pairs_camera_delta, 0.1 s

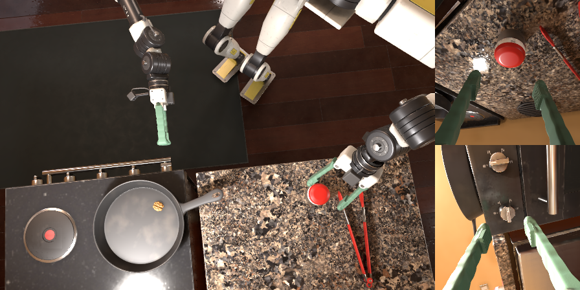R -173 -15 1196, 10 99 -1, -2 2 100, 54. L 298 127 998, -30 53 79, 78 62 -12, 85. Camera 2043, -1 -19 -98

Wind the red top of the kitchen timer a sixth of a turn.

R: position x=+0 y=+0 z=+0 rotation rx=-0.1 ry=+0.0 rz=-0.1 | L: position x=+0 y=+3 z=+15
